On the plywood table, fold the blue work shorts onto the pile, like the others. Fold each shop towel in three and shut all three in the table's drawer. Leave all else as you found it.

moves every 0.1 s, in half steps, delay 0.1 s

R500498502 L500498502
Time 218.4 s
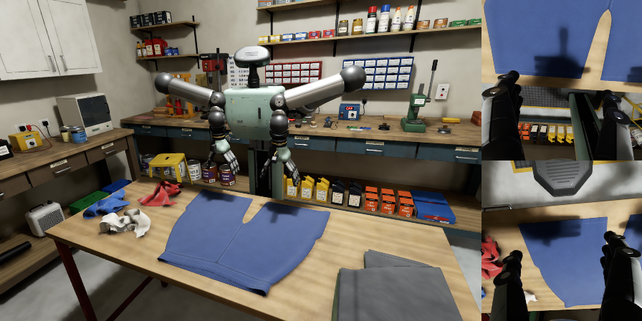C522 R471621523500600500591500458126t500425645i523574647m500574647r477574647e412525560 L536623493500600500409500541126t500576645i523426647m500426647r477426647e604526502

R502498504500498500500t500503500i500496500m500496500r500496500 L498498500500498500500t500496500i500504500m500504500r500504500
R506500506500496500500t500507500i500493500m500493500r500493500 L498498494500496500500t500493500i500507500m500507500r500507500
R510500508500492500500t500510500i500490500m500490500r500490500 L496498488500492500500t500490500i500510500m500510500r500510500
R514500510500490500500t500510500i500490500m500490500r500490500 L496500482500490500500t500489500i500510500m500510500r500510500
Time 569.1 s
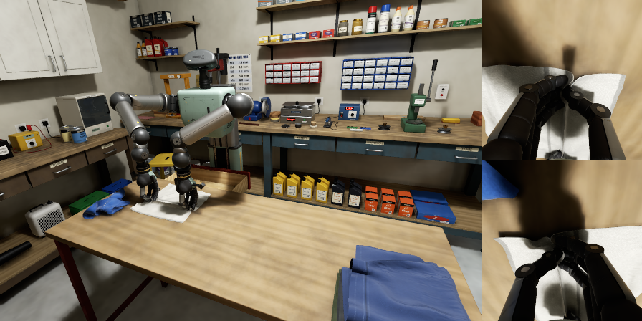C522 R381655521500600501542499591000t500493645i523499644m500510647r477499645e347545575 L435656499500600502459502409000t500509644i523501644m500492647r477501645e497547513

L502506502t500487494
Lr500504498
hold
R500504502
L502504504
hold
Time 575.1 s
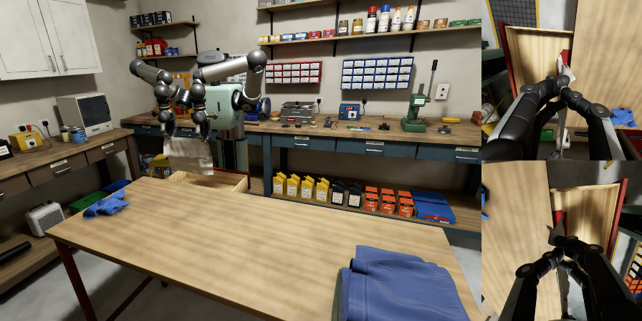C522 R396596587500600500541500591000t500494645i523498644m500510647r477498645e351507645 L448596563500600500459500409000t500508644i523503643m500491647r477503644e520506574

R502498504 L502498504
hold
hold
hold
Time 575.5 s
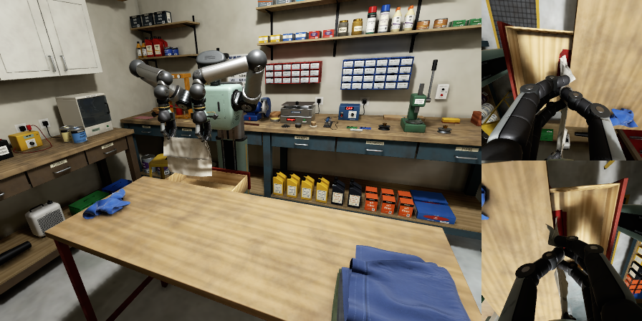C522 R396595587500600500541500591000t500494645i523498644m500510647r477498645e351507645 L448596563500600500459500409000t500508644i523503643m500491647r477503644e520506574

L500500500
hold
hold
hold
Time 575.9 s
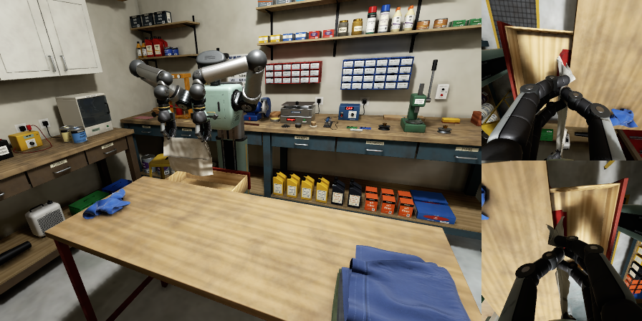C522 R396596586500600500541500591000t500494645i523498644m500510647r477498645e351507645 L448596563500600500459501409000t500508644i523503643m500491647r477503644e520506574

hold
hold
hold
hold
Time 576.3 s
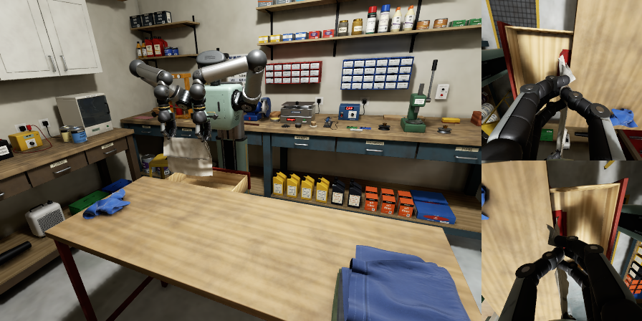C522 R396596587500600500541500591000t500494645i523498644m500510647r477498645e351507645 L448596563500600500459500409000t500508644i523503643m500491647r477503644e520506574

hold
hold
hold
hold
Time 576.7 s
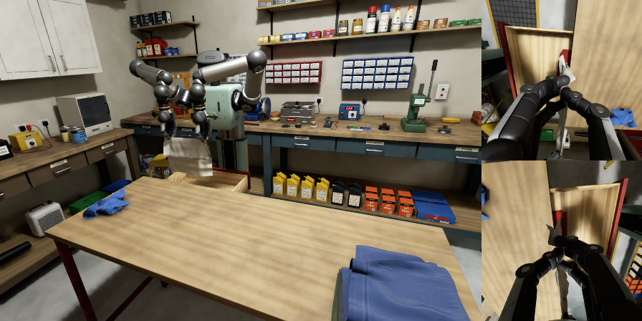C522 R396596587500600500541500591000t500494645i523498644m500510647r477498645e351507645 L448596563500600500459500409000t500508644i523503643m500491647r477503644e520506574

hold
hold
hold
hold
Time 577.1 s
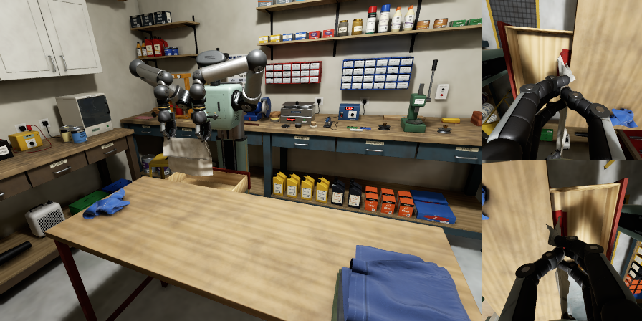C522 R396596587500600500541500591000t500494645i523498644m500510647r477498645e351507645 L448596563500600500459500409000t500508644i523503643m500491647r477503644e520506574

hold
hold
hold
hold
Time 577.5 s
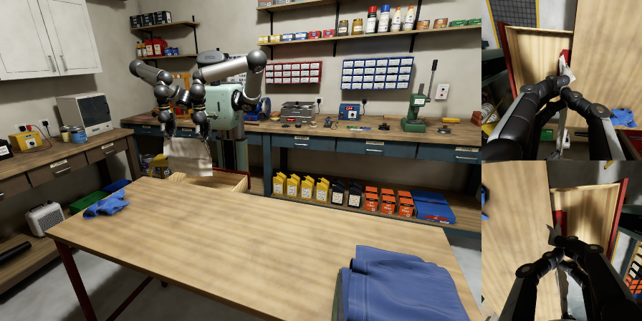C522 R396596587500600500541500591000t500494645i523498644m500510647r477498645e351507645 L448596563500600500459500409000t500508644i523503643m500491647r477503644e520506574

hold
hold
hold
hold
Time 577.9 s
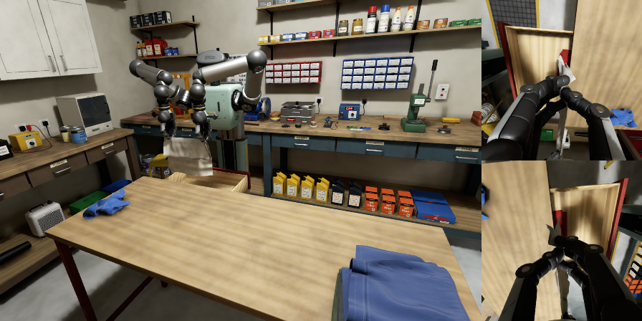C522 R396596587500600500541500591000t500494645i523498644m500510647r477498645e351507645 L448596563500600500459500409000t500508644i523503643m500491647r477503644e520506574

hold
hold
hold
hold
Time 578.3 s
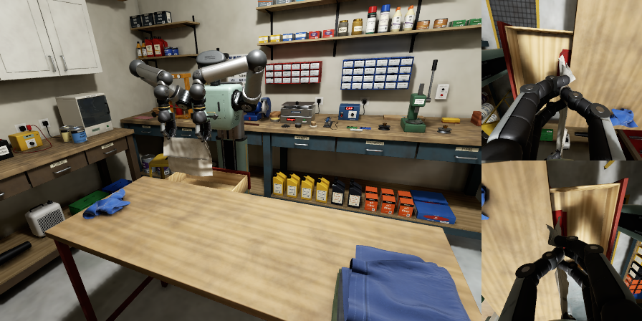C522 R396596587500600500541500591000t500494645i523498644m500510647r477498645e351507645 L448596563500600500459500409000t500508644i523503643m500491647r477503644e520506574

R500506502 L500506502
R500516502 L500516504
R502528504 L500528504
R504538504 L498536504
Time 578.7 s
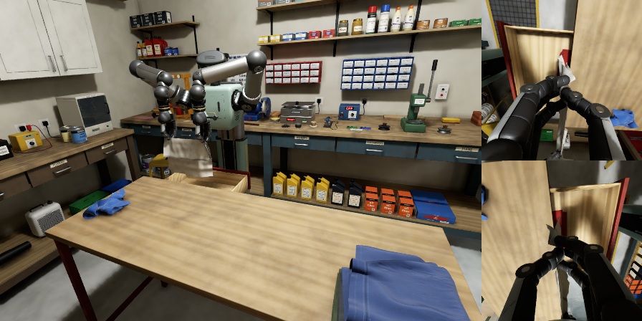C522 R396597587500600500541500591000t500494645i523498644m500510647r477498645e351508644 L448597563500600500459501409000t500508644i523503643m500491647r477503644e519507573

R504546502 L498546504
R504552502 L498552506
R504554504 L498554506500502502500
R504554504 L498554504e488524482
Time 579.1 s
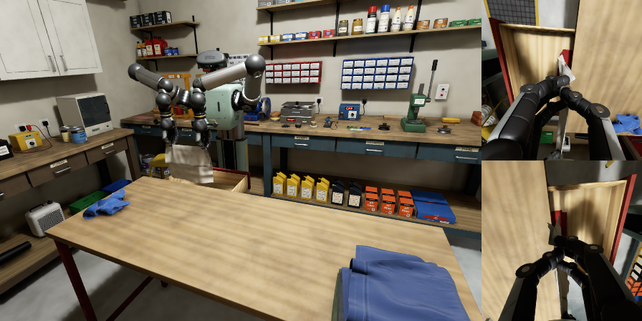C522 R397607587500600500541500591000t500494645i523498644m500510647r477497644e350513640 L447607564501600500459501409000t500507644i523503643m500491647r477504644e517511569

R504554502 L500554504
R502556504e498528480 L500556504
R502556504e496528482 L500554504
R502554504e498530480 L502554504
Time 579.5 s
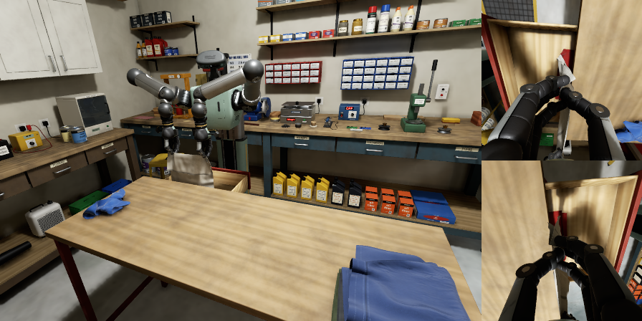C522 R397620587500600500541500591000t500494645i523498644m500511648r477496644e349519635 L447620564500600501458501409000t500507644i523503643m500490647r477505643e515517566

R504550506e498530480 L504550506
R504548510e496528484 L504548510
R508544522e494526488 L508542522
R515540534e496524490 L515540534
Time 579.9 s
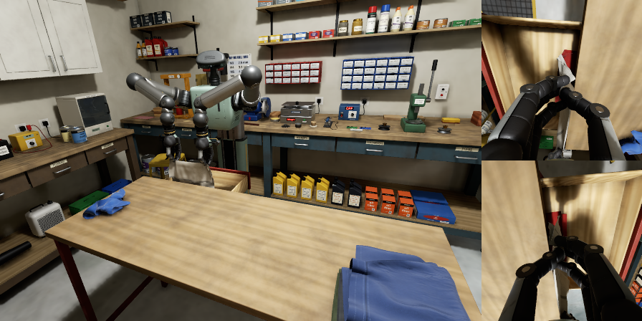C522 R398631588500600500541500591000t500494645i523498644m500511648r477496644e349525632 L448631565500600500459500409000t500507644i523503643m500490647r477505643e512523562

R519536542e494520492 L519538542
R521536544e496522490 L521536544
R521536544502500498500e496522490 L521536542502500500500
R519536542504500496500 L519534540504500498500
